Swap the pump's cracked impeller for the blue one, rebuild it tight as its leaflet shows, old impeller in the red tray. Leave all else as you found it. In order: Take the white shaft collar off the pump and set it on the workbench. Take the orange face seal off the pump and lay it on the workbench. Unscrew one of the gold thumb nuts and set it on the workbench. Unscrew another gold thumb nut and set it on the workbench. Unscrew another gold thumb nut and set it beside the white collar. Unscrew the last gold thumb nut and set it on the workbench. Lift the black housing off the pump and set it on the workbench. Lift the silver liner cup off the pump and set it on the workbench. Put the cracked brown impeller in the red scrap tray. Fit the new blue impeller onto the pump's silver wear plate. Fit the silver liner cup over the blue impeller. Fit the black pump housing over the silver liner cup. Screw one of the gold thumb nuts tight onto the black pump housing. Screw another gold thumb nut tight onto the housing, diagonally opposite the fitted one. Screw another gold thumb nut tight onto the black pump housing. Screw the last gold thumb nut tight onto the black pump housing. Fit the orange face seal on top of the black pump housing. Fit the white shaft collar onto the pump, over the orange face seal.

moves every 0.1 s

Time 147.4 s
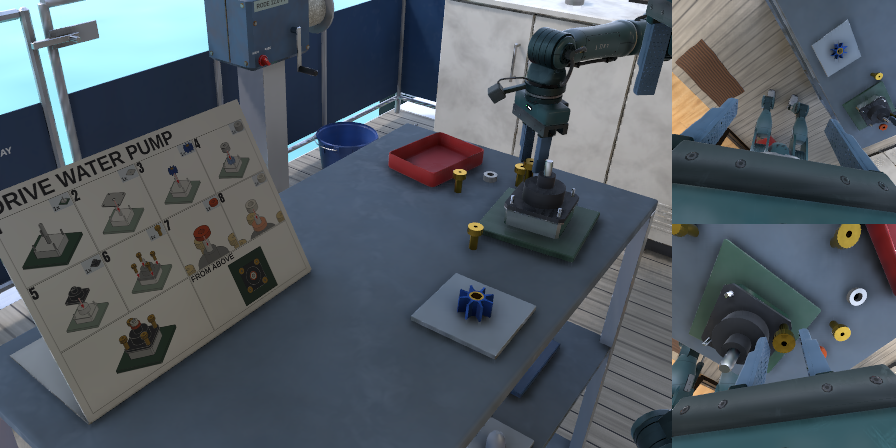C532 R589636524500600500485500599038e653588564 L582562403500600500491500600110e628540354

R500500500501560500500
R500500500500559501500
R500501500500559501500
R500501500500560500500
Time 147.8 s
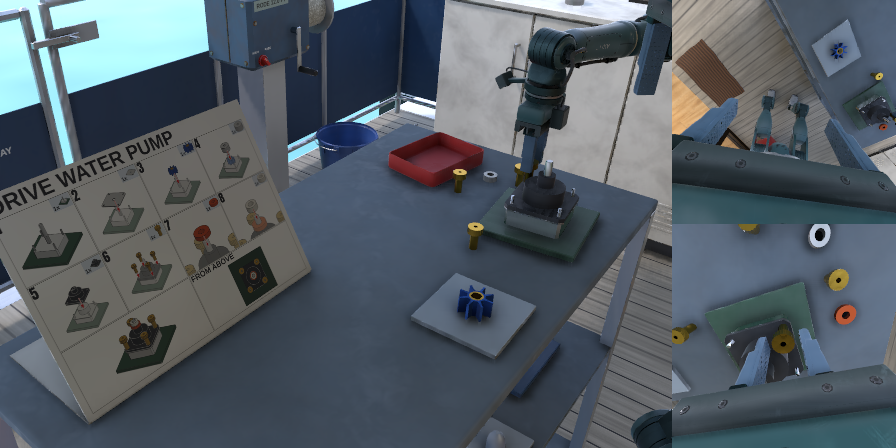C532 R590637524499600500568501573038e654588564 L582562403500600500491500600110e628540354

R500500500500560500500e499496500
R500500500500560500500
R500499500500559500500
R500500500500559500500
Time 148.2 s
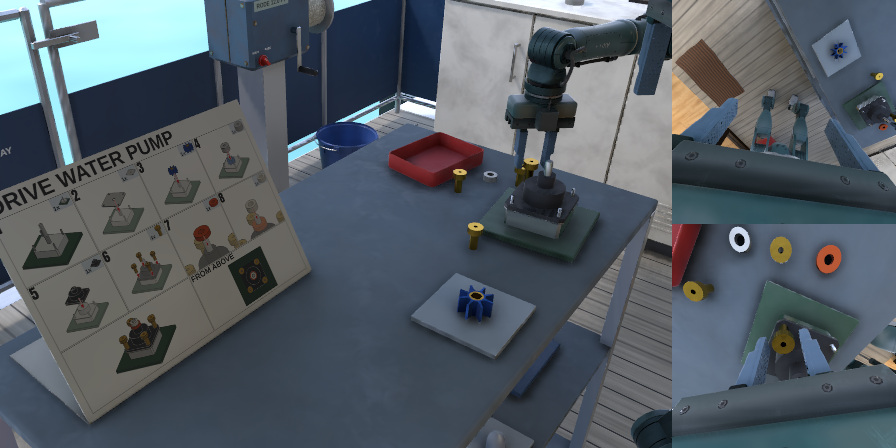C532 R589636524499600499600501493038e654587564 L582562403500600500491500600110e628540354

R500501500501556500478
R500500500501535500500
R500500500500513500500
R500500500
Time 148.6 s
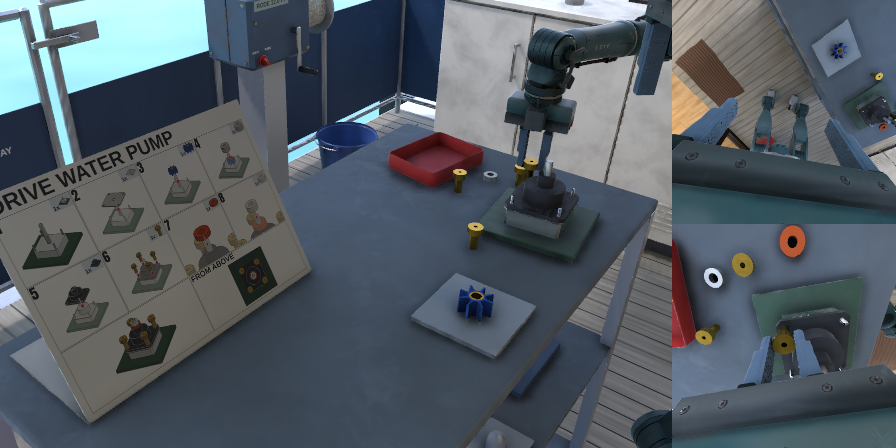C532 R589637524499600500588501452026e653588564 L582562403500600500491500600110e628540354

R500500500500496500500
R500500500500476500500
R500500500500454500500
R500500500499444499500
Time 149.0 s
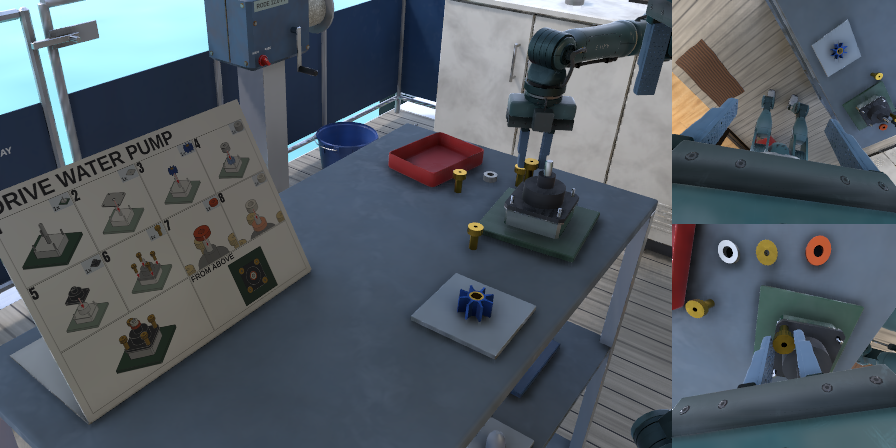C532 R589637524499600500600501496026e653588564 L582562403500600500491500600110e628540354

R501500500500442499500
R501500500500442499500
R501500500500442499500
R501500500500442499500
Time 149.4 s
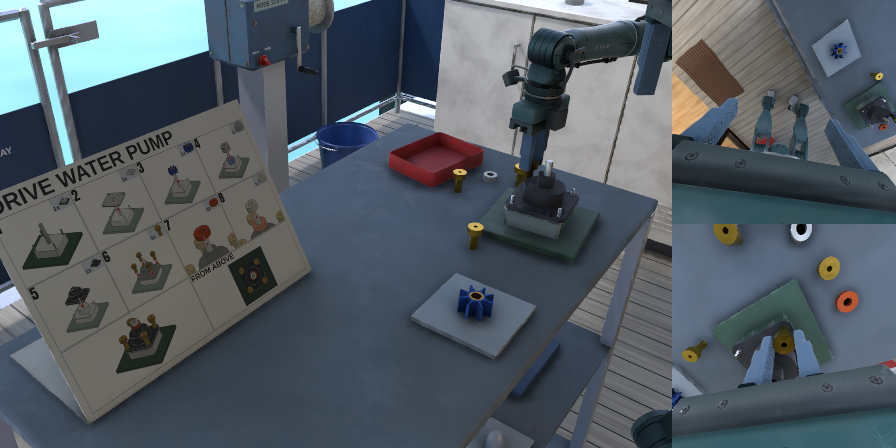C532 R589637524499600500568501574026e653588564 L582562403500600500491500600110e628540354

R501500500500442499500
R501500500500442499500
R501500500500442499500
R501500500500443499500
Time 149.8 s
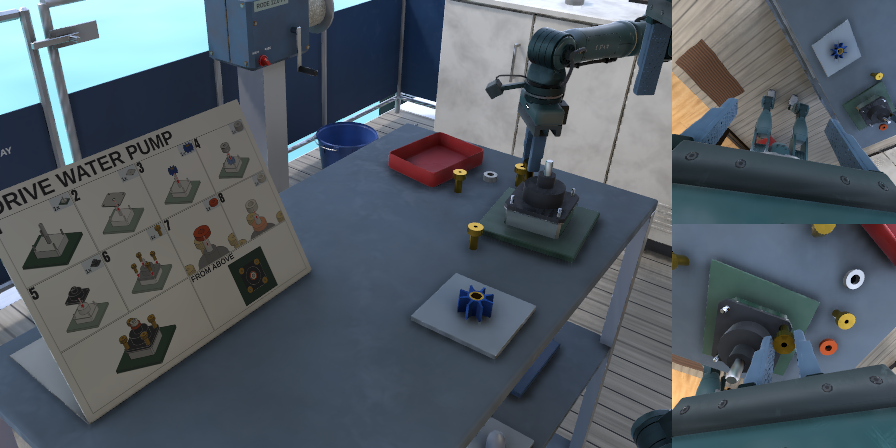C532 R589637524499600500488500599026e653588564 L582562403500600500491500600110e628540354

R501500500500442499500e499496500
R501500500500442499500
R501500501500443499500
R501500501500442499500
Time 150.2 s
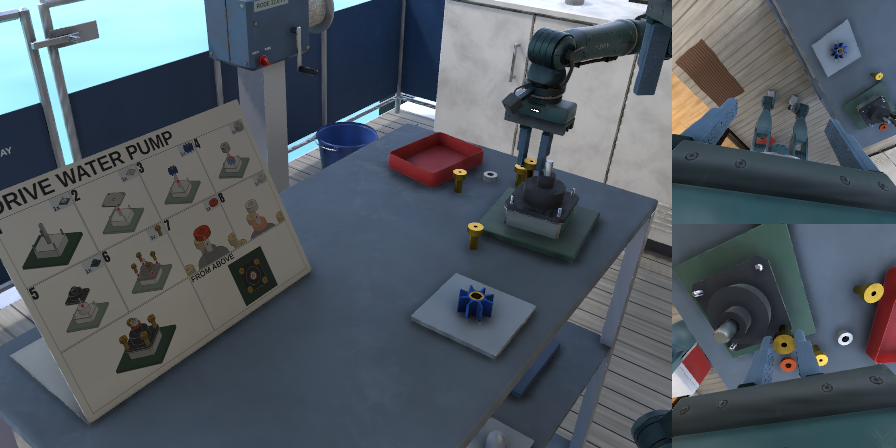C532 R589636524499600500417499555026e653587564 L582562403500600501491499600110e628540354

R501500501500442499500
R501500501500442499500
R501499501500442499500
R501499501500442499500
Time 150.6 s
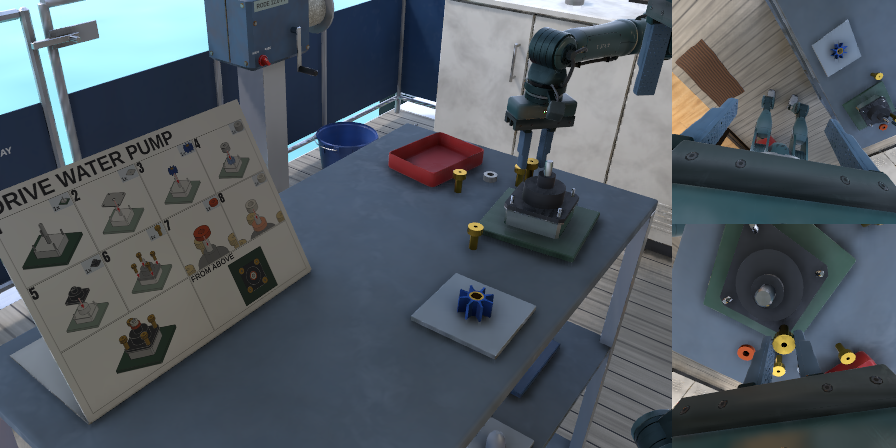C532 R589636524499600500404499472026e654587564 L582562403500600501491499600110e628540354

R500498501500442499500
R500498500500442499500
R500498500501442500500
R500498500500442500500
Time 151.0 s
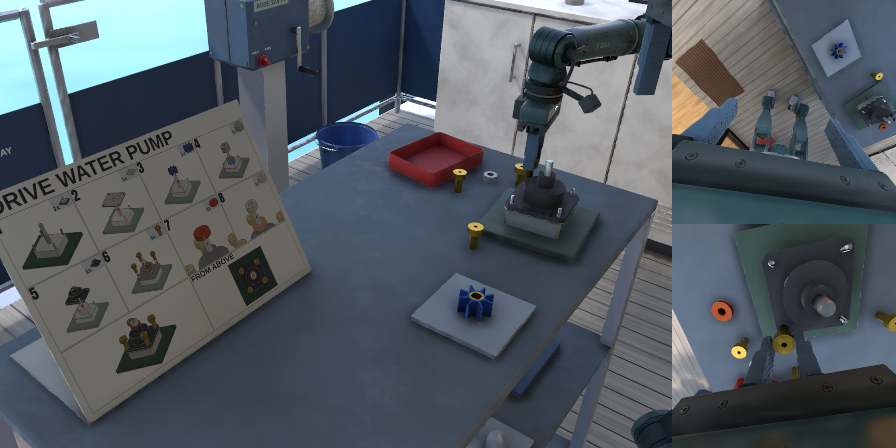C532 R589636524499600500460500408026e653587564 L582562403500600500491499600110e628540354

R500498500500447499500
R500499500500467500500
R500499500500488500500
hold
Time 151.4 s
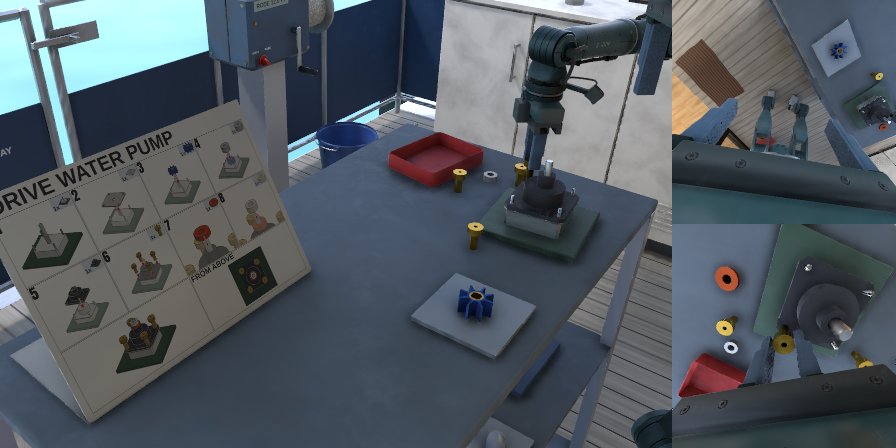C532 R589635524500600500500500400026e653587564 L582562403500600500491500600110e628540354

hold
R499489501500507500500
R498479503500517500500
R493480509500533501500e498494500
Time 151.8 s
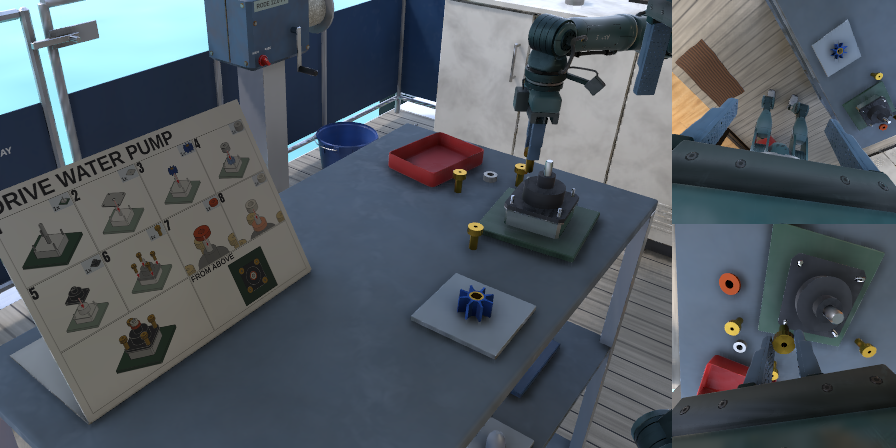C532 R589630525499600500481500402026e653586564 L582562403500600500491499600110e628540354

R487488514500548501500e496495499
R484495518500555500500
R483500519500556500500
R483504519501556500500
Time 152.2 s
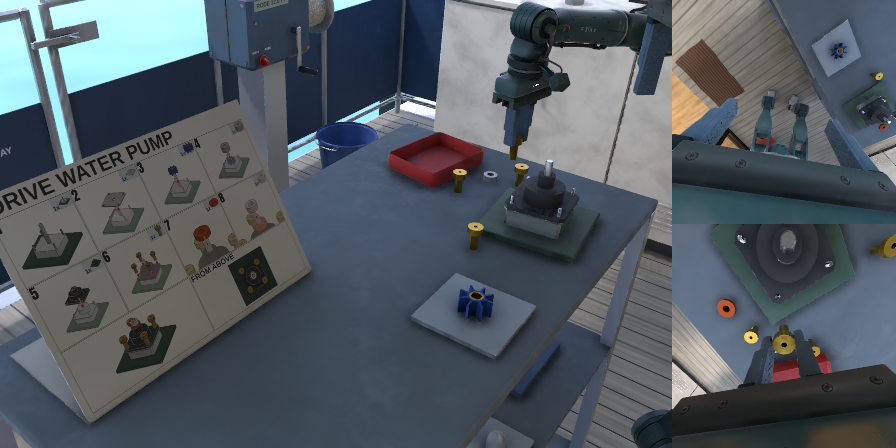C532 R582628533500600500416499446026e650586563 L582562403500600500491500600110e628540354

R484507519501556501500
R486511517501556501500
R488515515500556501500
R490519512500556501500
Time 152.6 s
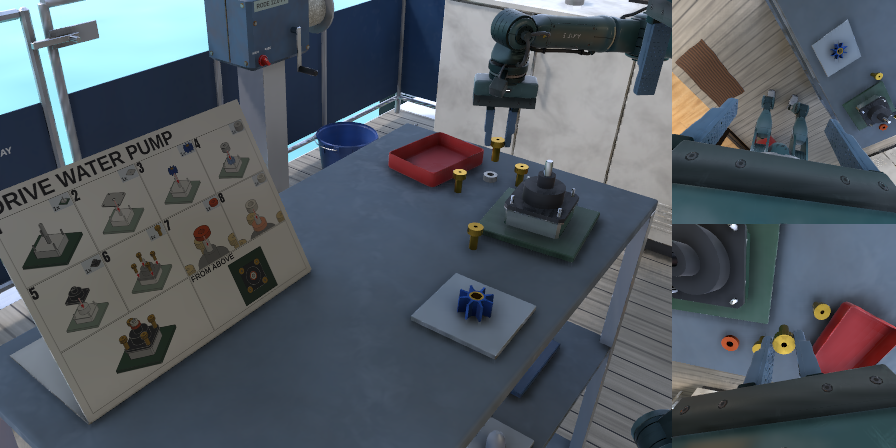C532 R576634540500600500404500528026e648588562 L582562403500600500491500600110e628540354

R492522509501556501500
R495524506501556500500
R497524504500554500500
R499522502500542501500
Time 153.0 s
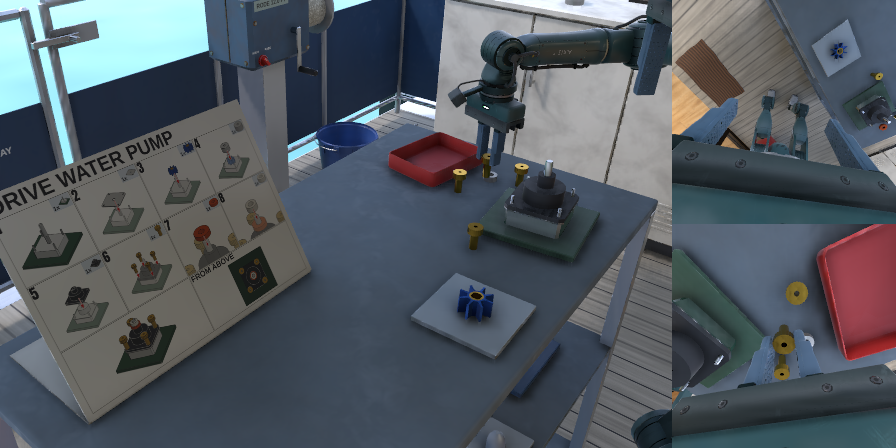C532 R574644543500600500454500589026e647591561 L582562403500600501491499600110e628540354

R500518500500527501500
R500510500500514500500
R500503500
hold
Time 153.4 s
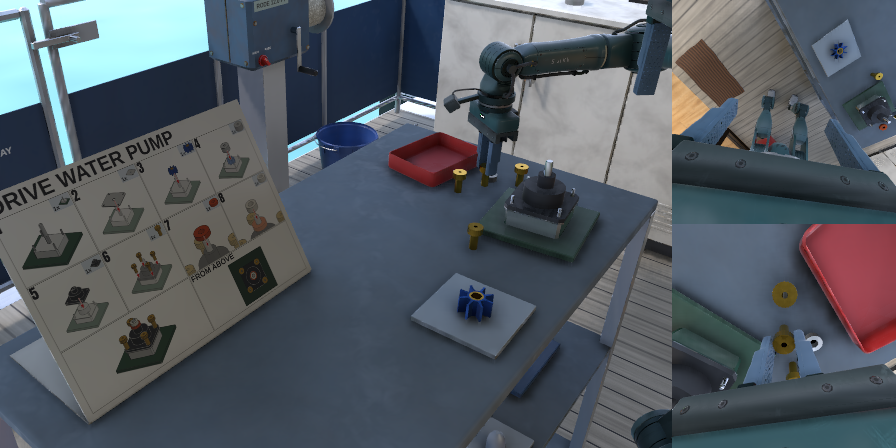C532 R574648543500600500470500596026e647593561 L582562403500600501491499600110e628540354

hold
R500500500
R499501500
R499502499501500499500
R499502499
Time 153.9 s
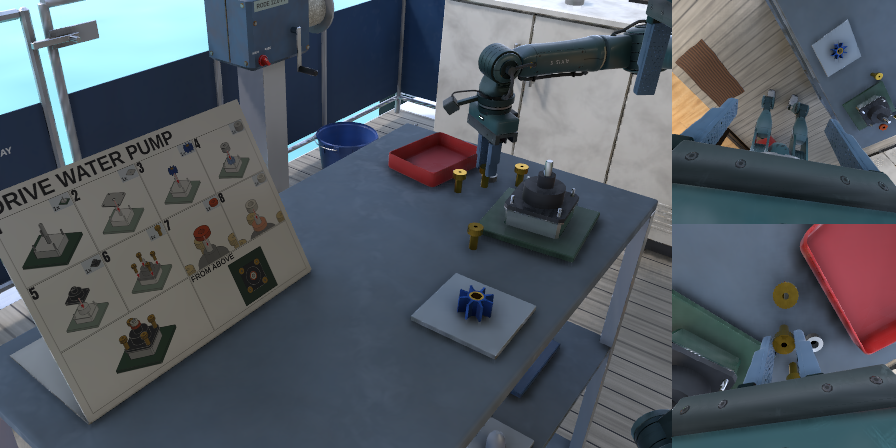C532 R573649542501600500470500595026e647593560 L582562403500600500491500600110e628540354

R498502500
R499503501
R500505500
R500505500
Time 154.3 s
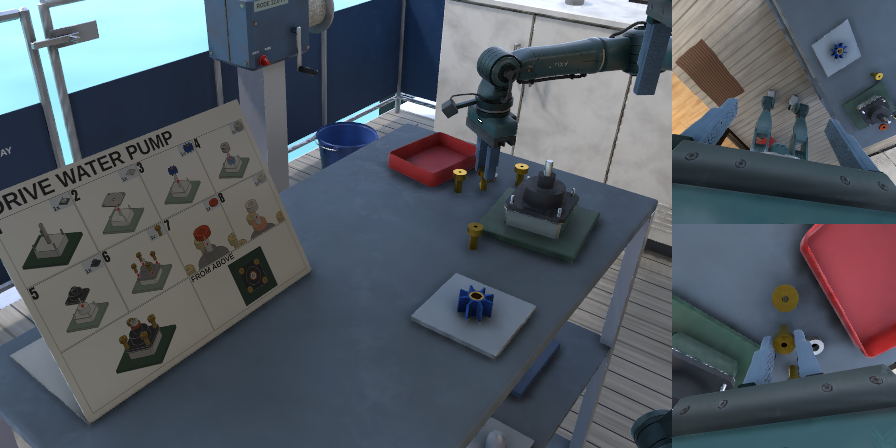C532 R573651543501600500470500596026e646594560 L582562403500600500491500600110e628540354

R500505500
R500505500
R500505500
R500500500
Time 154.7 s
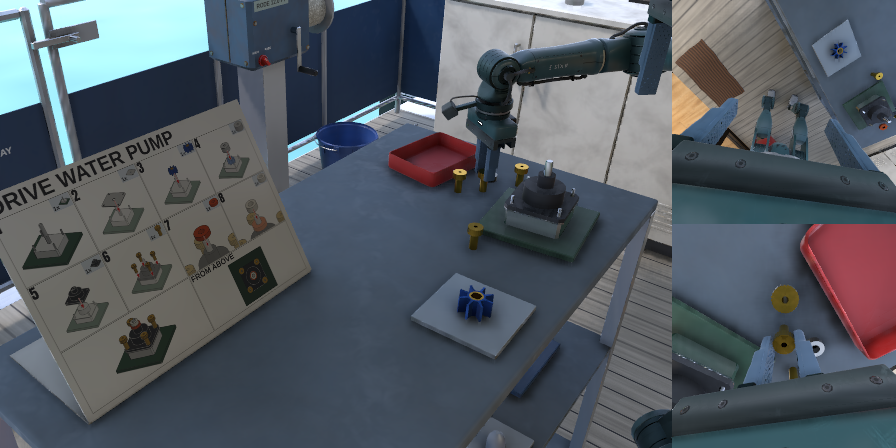C532 R573651543500600500470500596026e646594560 L582561403500600501491499600110e628540354

hold
hold
hold
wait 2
R500500500500500499512
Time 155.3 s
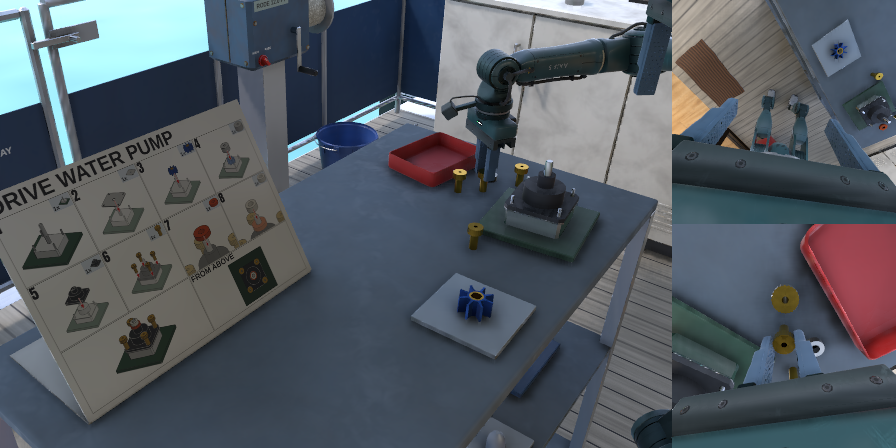C532 R573651543501600500470500596026e646594560 L582562403500600501491499600110e627540354

hold
hold
hold
hold
hold
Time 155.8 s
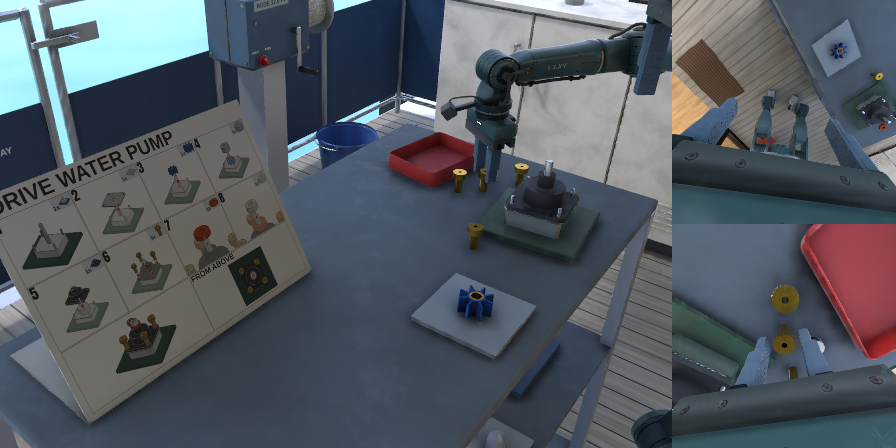C532 R573652543501600500470500596038e646594560 L582562403500600500491500600110e628540354

R500486499500497500540
R500470498500493501540
R503454493500487501540
R508447486499482500500
